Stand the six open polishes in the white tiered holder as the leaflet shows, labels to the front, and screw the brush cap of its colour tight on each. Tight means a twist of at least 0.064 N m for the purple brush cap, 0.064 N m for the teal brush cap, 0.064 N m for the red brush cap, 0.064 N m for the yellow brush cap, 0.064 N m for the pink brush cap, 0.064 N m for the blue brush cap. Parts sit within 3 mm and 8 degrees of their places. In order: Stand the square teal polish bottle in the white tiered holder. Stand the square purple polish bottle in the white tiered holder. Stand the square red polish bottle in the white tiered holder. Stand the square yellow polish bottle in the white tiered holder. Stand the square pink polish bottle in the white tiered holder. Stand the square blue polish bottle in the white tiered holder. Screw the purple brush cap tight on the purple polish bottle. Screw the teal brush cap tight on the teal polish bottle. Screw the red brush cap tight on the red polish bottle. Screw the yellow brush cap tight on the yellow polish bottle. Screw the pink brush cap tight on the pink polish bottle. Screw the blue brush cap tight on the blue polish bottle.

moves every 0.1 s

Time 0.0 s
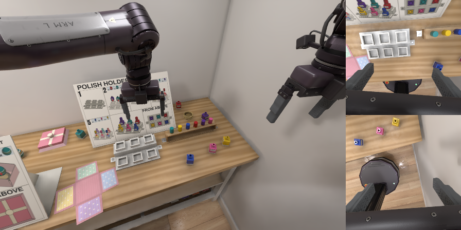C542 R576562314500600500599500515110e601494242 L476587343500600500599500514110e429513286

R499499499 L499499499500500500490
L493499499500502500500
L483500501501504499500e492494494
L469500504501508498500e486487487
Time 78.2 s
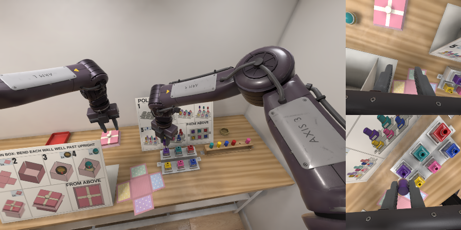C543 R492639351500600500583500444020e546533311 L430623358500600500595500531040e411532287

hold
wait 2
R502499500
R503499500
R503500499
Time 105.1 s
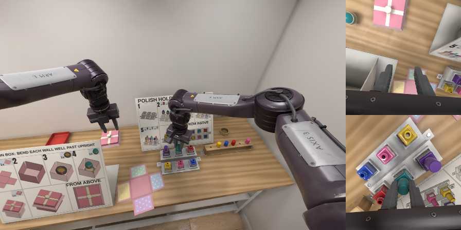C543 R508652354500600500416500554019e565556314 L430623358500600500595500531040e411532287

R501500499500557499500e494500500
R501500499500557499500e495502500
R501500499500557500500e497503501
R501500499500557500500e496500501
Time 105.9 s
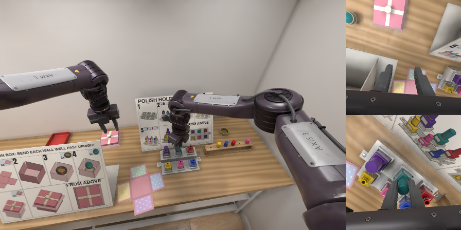C543 R508652354500600500568500573019e565556314 L430624358500600500595500531040e411532287

R502500499500557500500e497502501
R502500498500556500500e497502501
R501500499500551500500
R501500500500541500500
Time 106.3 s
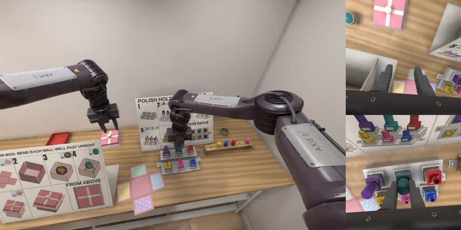C543 R508652354500600500599500511020e565558314 L430624358500600500595500531040e411532287

R501500498500524500500
R501500499500509500500
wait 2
R501500499500501500514
hold
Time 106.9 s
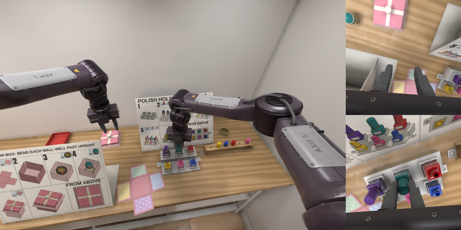C543 R508653354500600500599500490020e566559314 L430624358500600500595500531040e411532287

hold
hold
hold
R500499498
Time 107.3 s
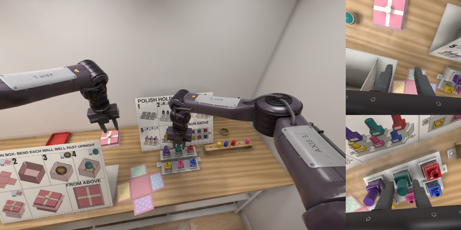C543 R508653354500600500599500489034e566560314 L430624357500600500595500531040e411532287

hold
hold
hold
R500488499
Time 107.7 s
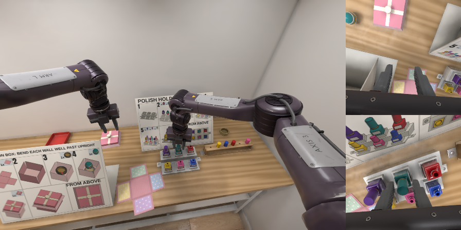C543 R508653354500600500599500489034e566560314 L430624358500600500595500531040e411532287

R503477499500496500500e500482501
R518478502501480500500e510473499
R534485504501463500500e520477496
R545491505500454500500e524484494
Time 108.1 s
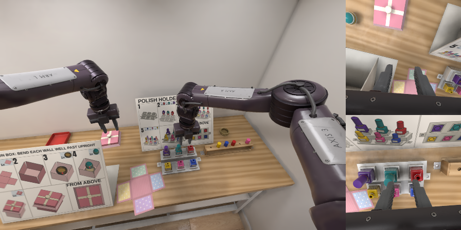C543 R516645355500600501598500519034e572550313 L430624358500600500595500531040e411532287

R550496506499451500500e526486492
R552498508500451500500e525490491
R553499507500451500500
R553498507500451500500
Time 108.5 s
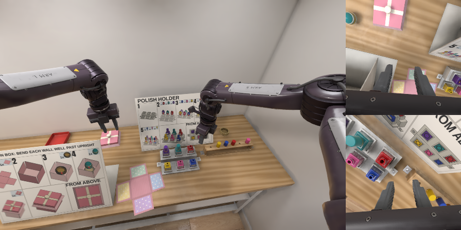C543 R541643359500600500551501586034e585544308 L430623358500600500595500531040e411532287

R553499507500450500500
R552500507500450500500
R551500507501451500500e510491493
R549502507501452500500e509496494
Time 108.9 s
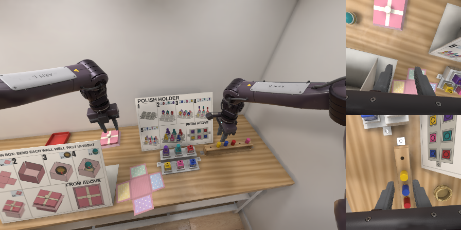C543 R561644363499600500487500599034e594540303 L430623358500600500595500531040e411532287

R545504506501453500500e510506495
R541509505501453500500e509515497
R535513504500453499500e507522499
R524515502500462499500e504524501
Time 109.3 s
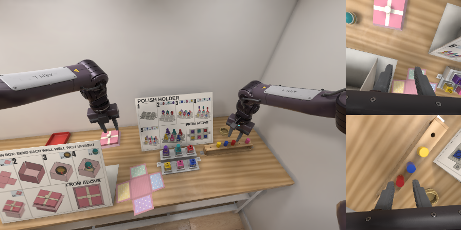C543 R581649366500600499420500560034e599546300 L430623358500600500595500531040e411532287

R512515501500473500500e500519503
R504509500501485500500e496510503
Re498505502
hold
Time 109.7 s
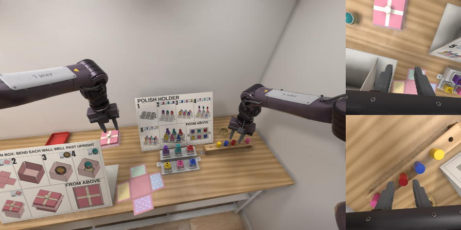C543 R583652366500600500410500544034e600550300 L430623357500600500595500531040e411532287

hold
hold
hold
hold
R498498499
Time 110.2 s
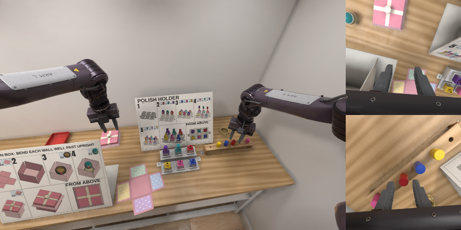C543 R583652366500600500411500545034e600550300 L430623358500600500595500531040e411532287

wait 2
R499499498
hold
R499502498
R499509498
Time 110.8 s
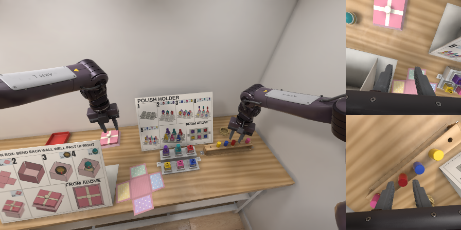C543 R583652366500600500411500545034e600550300 L430623358500600500595500531040e411532287

R500514499
R500516498
R499513498
hold
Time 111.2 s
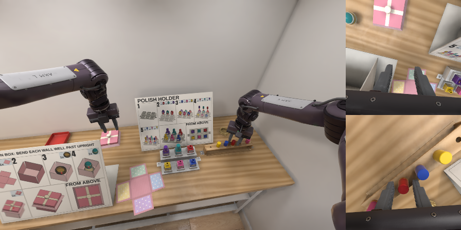C543 R583659366500600500411500545034e599554301 L430623358500600500595500531040e411532287

hold
R499498499500500500466
hold
hold
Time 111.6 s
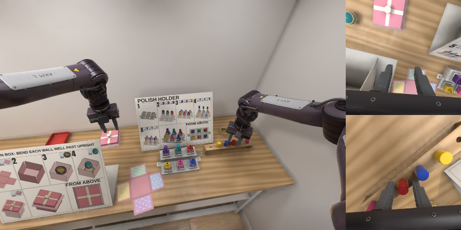C543 R583659366500600500411500545034e598554301 L430623358500600500595500531040e411532287

hold
hold
hold
hold
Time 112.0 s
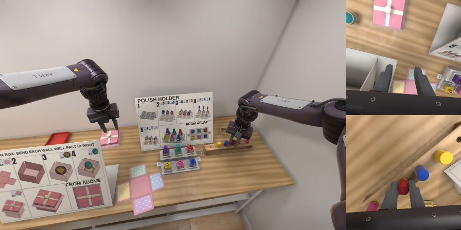C543 R583659366500600500411500545020e598554301 L430623358500600500595500531040e411532287

hold
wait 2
R499488498
R499477498500498500500
R498468498500489500500
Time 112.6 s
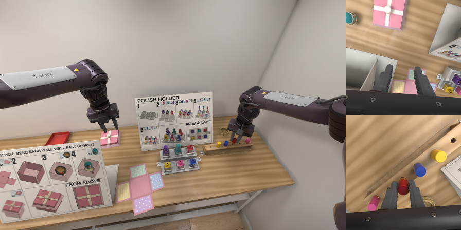C543 R583655366500600500410500544020e600551300 L430623357500600500595500531040e411532287

R495464497500477499500
R487468496500466499500
R479476495500458500500
R473482495500455500500
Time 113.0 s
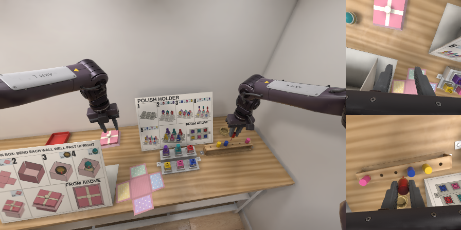C543 R576640365500600501401500487020e600543299 L430623358500600500595500531040e411532287

R469486494500454500500
R466490493500454500500
R463493493500454500500
R460495492500454500500e481498512
